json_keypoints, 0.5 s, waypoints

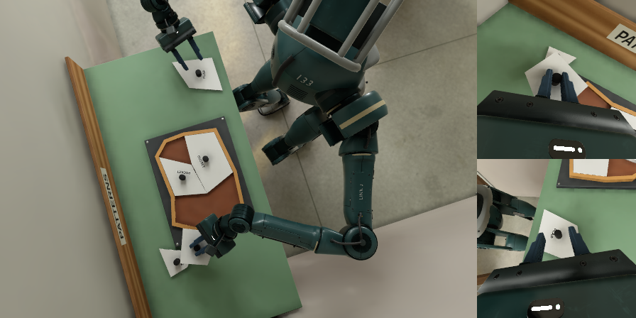R 331 -210 78, -8 73 -68, 99 12 1, 46. L 606 301 87, 77 7 -64, 9 -100 -1, 18. Base. Camera 438 234 1154, -7 -9 -99, -86 51 1
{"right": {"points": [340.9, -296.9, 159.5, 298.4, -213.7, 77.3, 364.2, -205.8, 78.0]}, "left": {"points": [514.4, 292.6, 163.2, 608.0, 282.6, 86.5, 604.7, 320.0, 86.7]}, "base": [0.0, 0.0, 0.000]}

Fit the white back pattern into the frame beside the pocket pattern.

{"right": {"points": [340.7, -297.9, 156.3, 298.1, -214.9, 74.0, 363.8, -206.9, 74.6]}, "left": {"points": [511.4, 301.9, 163.1, 586.9, 247.7, 86.6, 596.9, 265.1, 86.7]}, "base": [-0.2, 0.2, 0.000]}
